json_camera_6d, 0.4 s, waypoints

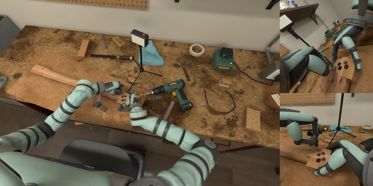R -79 33 798, -61 6 79, 42 -82 39, 67, tips 13 -2 105, 18 78 106, 3 78 106. L -102 -9 782, 36 34 87, -78 62 8, 0, tips 25 -41 72, 16 -34 102, 5 -37 63. Base. Camera 750, -4 -45 -89
{"right": {"position": [-0.079, 0.033, 0.798], "rotation": [-0.671, -0.568, -0.476, 0.418, -0.821, 0.389], "gripper": 0.067, "thumb": [0.013, -0.002, 0.105], "index": [0.018, 0.078, 0.106], "middle": [0.003, 0.078, 0.106]}, "left": {"position": [-0.102, -0.009, 0.782], "rotation": [0.513, 0.705, -0.489, -0.777, 0.624, 0.084], "gripper": 0.000, "thumb": [0.025, -0.041, 0.072], "index": [0.016, -0.034, 0.102], "middle": [0.005, -0.037, 0.063]}, "base": [0.000, 0.000, 0.000]}

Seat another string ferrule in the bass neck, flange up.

{"right": {"position": [-0.079, 0.033, 0.799], "rotation": [-0.669, -0.571, -0.475, 0.419, -0.818, 0.393], "gripper": 0.052, "thumb": [0.013, 0.023, 0.105], "index": [0.016, 0.059, 0.106], "middle": [0.003, 0.068, 0.106]}, "left": {"position": [-0.098, -0.008, 0.792], "rotation": [0.513, 0.705, -0.489, -0.777, 0.624, 0.084], "gripper": 0.000, "thumb": [0.019, -0.036, 0.069], "index": [0.014, -0.041, 0.104], "middle": [0.005, -0.037, 0.062]}, "base": [0.000, 0.000, 0.000]}
